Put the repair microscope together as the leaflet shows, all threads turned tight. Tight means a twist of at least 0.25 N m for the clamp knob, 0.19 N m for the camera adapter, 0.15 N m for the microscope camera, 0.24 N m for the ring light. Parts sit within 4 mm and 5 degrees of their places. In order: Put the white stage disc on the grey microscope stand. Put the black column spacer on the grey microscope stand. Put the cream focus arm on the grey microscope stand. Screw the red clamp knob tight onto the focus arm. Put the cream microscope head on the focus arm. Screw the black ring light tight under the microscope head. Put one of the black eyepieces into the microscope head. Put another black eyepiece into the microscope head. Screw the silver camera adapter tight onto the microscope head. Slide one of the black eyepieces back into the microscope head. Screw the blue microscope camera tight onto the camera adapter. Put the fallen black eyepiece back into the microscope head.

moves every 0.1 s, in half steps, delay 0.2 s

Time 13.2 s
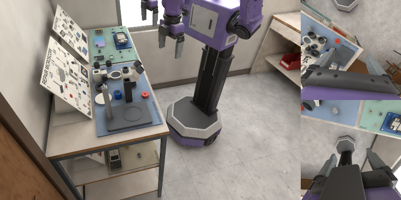C545 R497627541500600500440500580094e496574625 L519617440500600500560500420094e598557470

hold
R500494500 L500494500
R500480500e500482500 L500482500e500482500
R500462500e500462500 L500462500e500464500
R500444500e502446500 L500442500e500446500
R502432500e504436500 L502430500e500440502
R502434500e502438500 L502434500e500440502
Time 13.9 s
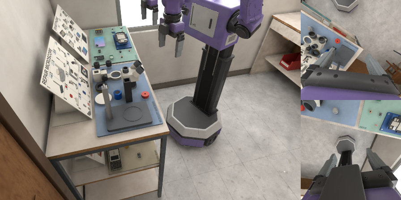C545 R497624541500600500440500580094e496570625 L519613440500600500560500420094e598553470

R500438500e502440500 L500438500e500442500
R500446500e498444500 L500448500e500442498
R500460500e496452500 L500460500e500448498
hold
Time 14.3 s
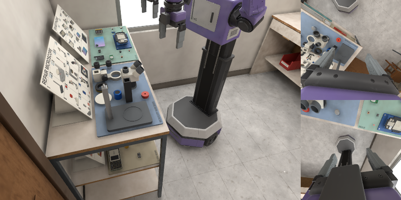C545 R497614541500600500440500580094e497560625 L519603440500600500560500420094e598544470

hold
hold
hold
hold
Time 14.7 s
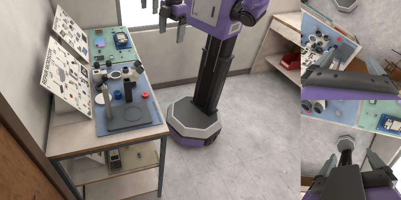C545 R497610541500600500440500580094e496557625 L519599440500600500560500420094e598539470

B500500505
B500500514
B500500527
L502500496 B500500539
B500500549
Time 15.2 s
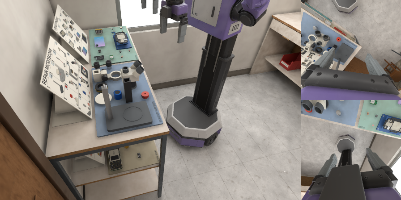C545 R497610539500600500438500578094e494557621 L522599439500600500562500422094e601539470

R502500496 B500500558
L504500498 B500500565
B500500572
R502498498 B500500577
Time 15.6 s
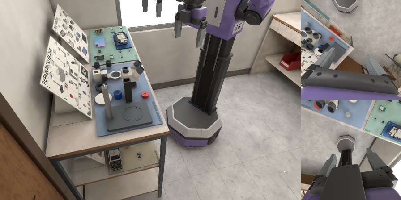C545 R502610524500600500427500568094e486557603 L541599428500600500573500432094e616539471

R502498498 B500500581
B500500582
L502500500 B500500582
B500500580
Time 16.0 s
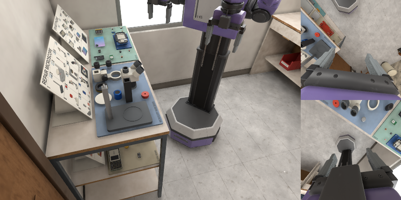C545 R513610502500600500414500550094e479556576 L573599418500600500586500450094e636539477

B500500577
B500500572
B500500565
B500500557
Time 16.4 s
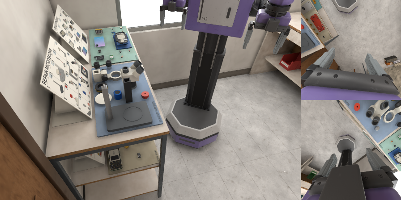C545 R529610484500600500404500529094e480556548 L607599415500600500596500471094e655539487

R498500502 B500500548
B500500538
L496498500 B500500527
B500500515
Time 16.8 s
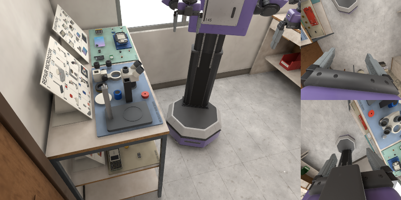C545 R543610473500600500401500514094e483556531 L630599418500600500599500486094e665539496

R496500502 L494500500 B502500505
B508500500
B518500499
B529500499
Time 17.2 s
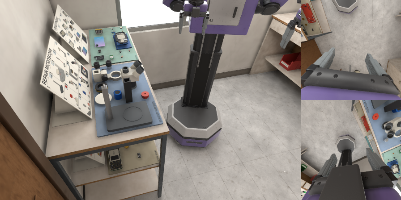C545 R546610471500600500400500510094e483557527 L636599419500600500599500490094e666539496

B540500500
B549500501
B556500501
B561500501
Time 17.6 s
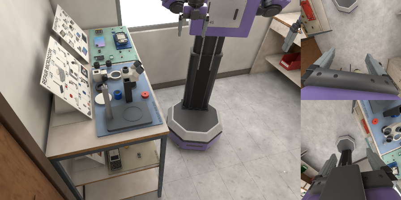C545 R544610459500600499400500510094e482557511 L634599406500600500599500490094e665539481

B566500501
B570500501
B572500501
B571500501
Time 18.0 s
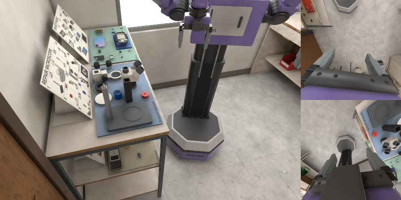C545 R542610432500600500400500510094e479557484 L631599380500600500600500490094e662539454

L500500498 B569500501
B566500501
B561500501
B554500501
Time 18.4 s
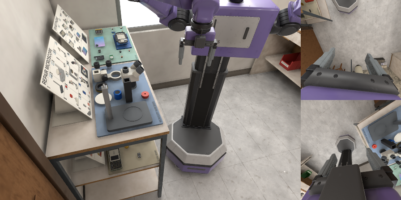C545 R539610402500600500400500509094e476557455 L629600350500600500600500490094e660539425

B546500501
B537500500
B527500500
B517500500
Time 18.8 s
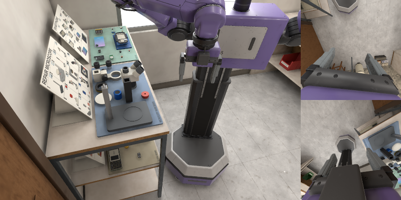C545 R537610380500600500400500509094e475557435 L627600328500600500600500491094e658539406

B507500499
B501500494
B499500485
B499500474
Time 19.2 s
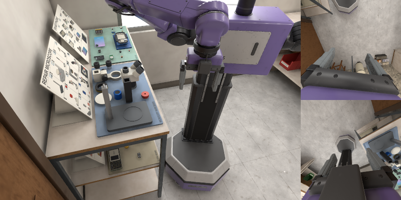C545 R537610374500600500400500509094e474557431 L627599322500600500600500491094e657539401

B500500464
R496502498 L494502498 B500500455
R496500500 B500500446
B500500438
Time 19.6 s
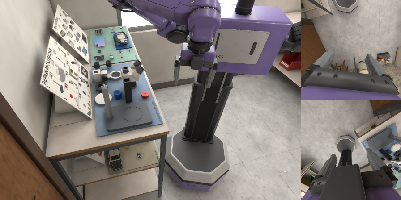C545 R530610380500600500401500517094e471557443 L615599321500600500598500483094e651539395

L498498504 B500500432
L498498502 B500500426
R498500502 B500500422
B500500418
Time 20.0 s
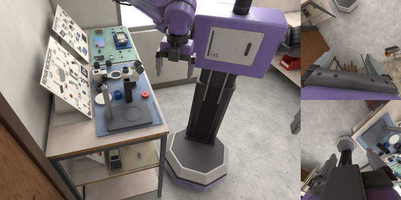C545 R515610392500600500406500535094e469557466 L588599319500600500594500465094e636539385

B500500417
L500498502 B500500416
B500500416
B500500418
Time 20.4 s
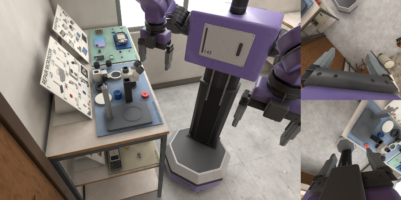C545 R500610412500600500417500556094e473557496 L553599324500600500583500444094e615539377

B500500421
B500500426
B500500432
B500500439
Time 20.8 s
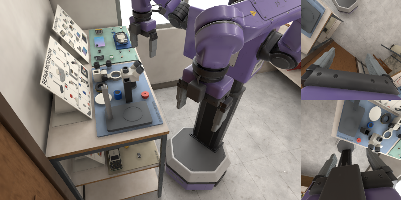C545 R491610433500600500430500572094e480557516 L525599335500600500569500428094e599539374

R502500498 B500500447
L502500498 B500500455
B500500465
L502500496 B500500474
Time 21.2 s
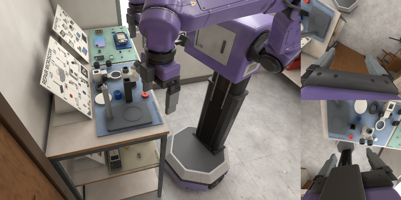C545 R486610454500600500446500584094e493557539 L500599351500600500554500416094e579539375

B500500485
R502500496 L504500496
hold
hold
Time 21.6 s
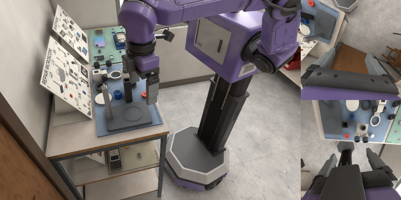C545 R485610460500600500452500588094e497557544 L493599357500600500548500412094e575539375

hold
hold
hold
R464534492500490500500 L501522508520480507500
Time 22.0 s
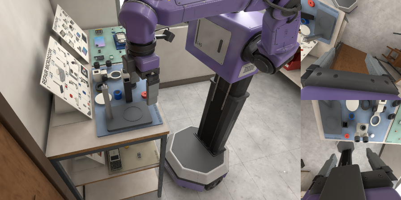C545 R486610460500600500452500588094e497557543 L494599357500600500548500412094e575539375

R431568481500480500500 L505544516541458515500
R402598473500472500500 L507564520561440516500
R390612469500468500500e441558460 L505570522571434515500
R390618469500466500500e441562456 L505570522576434509500
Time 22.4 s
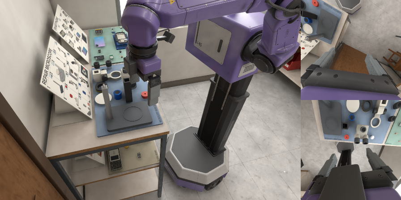C545 R480615459500600500447500585094e493560540 L494603358495599511558512419094e579540371

R394624473500466502500e445566454 L506568524578436505500
R399628475500466502500e449568454 L508564527580440499500
R405632478498466502500 L508564525583442494500
R409636476498466502500 L509562521585448488500
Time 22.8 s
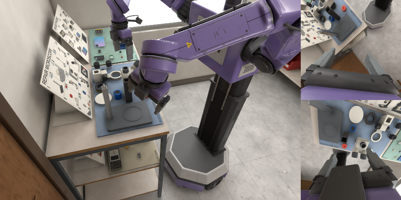C545 R463633454501600500433500574094e484569533 L495614362480587544579541455094e585546358

R413642478500466502500 L509564519587452484500
R415644478500466502500e466580444 L509562519588458480500
R419644479500466502500e470584440 L509560517590462476500
R423640481498468502500e476586442 L511558517590468474500
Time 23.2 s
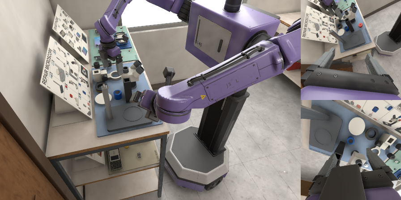C545 R450654450501600500421501561094e477580524 L496624366468562572589546500094e588558346

R429632483498470502500e482580441 L511558515592474472500
R447612488498478502500e489570455 L513558513594480470500
R466586492498486502500 L513554509590486470500
R484554495 L512540505566492478500
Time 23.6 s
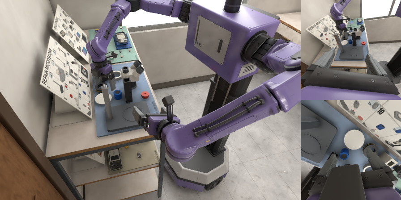C545 R438676447501600500412501547094e474593515 L497633368460528588591525533094e587575337

L508522503539496487500
R498510500500498502500
hold
hold
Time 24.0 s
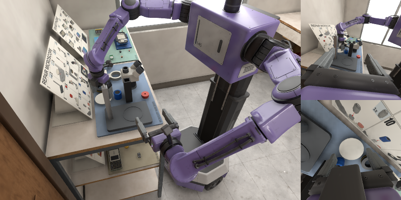C545 R435684446501600500410501543094e474597513 L499639369458501591591501542094e586586335

hold
hold
R500518502
R500536504
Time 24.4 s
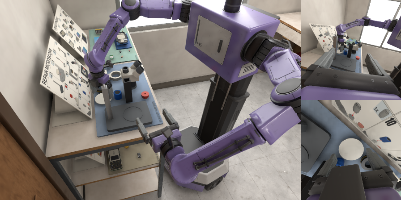C545 R435685446500600500409500542094e474597513 L499639369458500591591500542094e586586335

R498546504
R498542502500500502500
hold
R500514500
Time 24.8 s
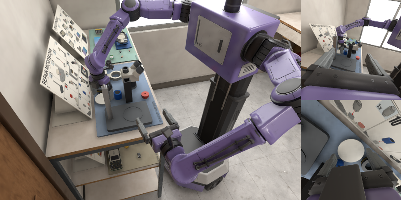C545 R435689446500600500409500542094e474599511 L499639369458500591591500542094e586586335

hold
hold
hold
R500500500500500500460
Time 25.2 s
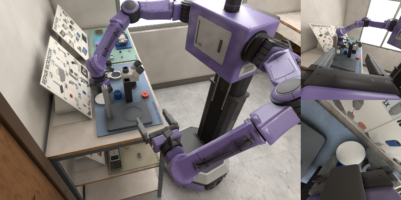C545 R435692446499600500409500542094e474600511 L499639369458500591591500542094e586586335

R500500500500500500460
R500500500500500500460
R500500500500500500490
R502500500500500500490
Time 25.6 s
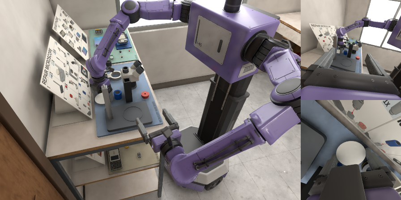C545 R434692446499600500409500542088e474600511 L499639369458500591591500542094e586586335

R502500500500500500490
R500494502
R500472502
R500444500e501474516
R506420494e501464518
R517406489e503458520
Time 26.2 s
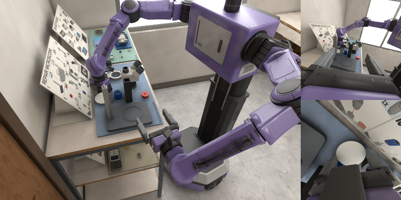C545 R434689447499600500409499542088e474598512 L499639369458500591591500542094e586586335

R536394474
R559388460
R578382447
R588380440e511432485
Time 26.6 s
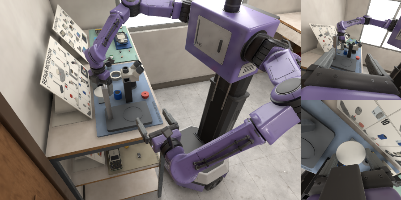C545 R439674443499600500409499542088e474591515 L499639369458500591591500542094e586586335

R594384436e513436479
R594396436
R590424440
R584456442
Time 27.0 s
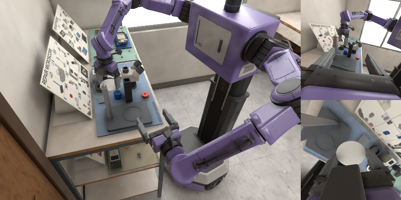C545 R452656434499600500409499542088e476580512 L499639369458500591591500542094e586586335

R578500447
R569540453e499510456
R563586458e493534453
R555618462e491552449
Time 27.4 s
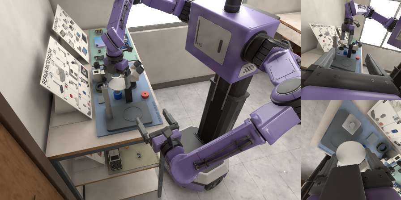C545 R465653425499600500409499542088e478576506 L499639369458500591591500542094e586586335

R552642465e492566443
R548648467e496570442
R538632474e497568454 L500500500
R527604484
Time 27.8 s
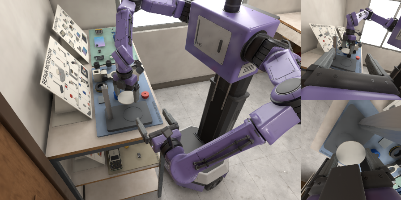C545 R473672420500600501409499542088e477585497 L499639369458500591591500542094e586586335

R515566491
hold
hold
hold
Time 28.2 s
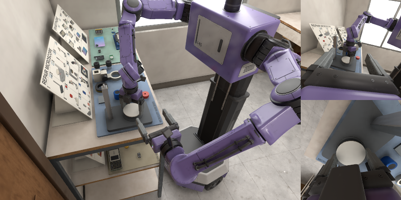C545 R477685417500600500409500542088e477592492 L499639369458500591591500542094e585586335

hold
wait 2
R500508500496500500500
R500516498494500502500
R500520498494500502500
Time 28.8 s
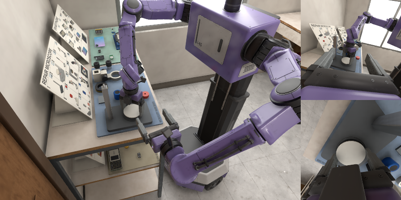C545 R477686417499600500409500542088e477592492 L499639369458500591591500542094e585586335

R498518500
R500512502
hold
R502504502504500498500
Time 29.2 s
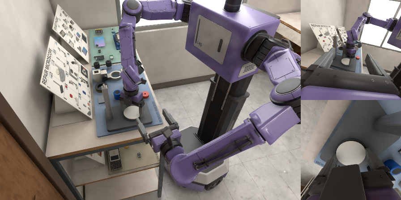C545 R477689417499600497409500542088e476593492 L499639369458500591591500542094e585586335

R502504502508500495500
R502504500510500495500
R500504500506500496500
hold
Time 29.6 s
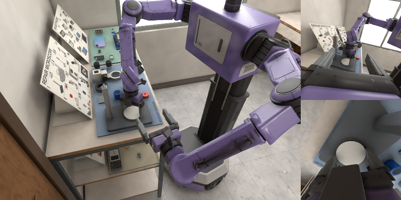C545 R477689418500600500410500543088e477594491 L499639369458500591591500542094e585586335

hold
hold
R500504500500500500510
hold
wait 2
